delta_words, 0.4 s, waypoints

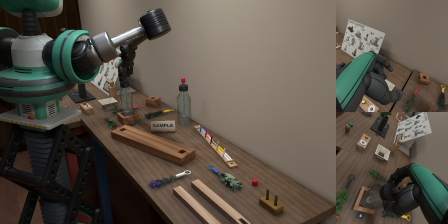R -243 514 1670, 0 100 -1, -33 1 94, 40, tips 14 18 124, 23 73 126, 6 73 125, -10 41 61, -21 40 55. L -440 419 1806, 71 70 -4, -16 11 -98, 32, tips 15 -14 124, 15 -79 126, 7 -43 74, -10 -40 66, -21 -39 59. Base. Camera 724, -2 38 93, 100 4 0

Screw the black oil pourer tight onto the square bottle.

R right 2 away 2 cw 33 close 15t501504499i500498500m500499500r500500500l500500500 L right 0 close 1t500500500i500499500m500500500l500500500 B500500500
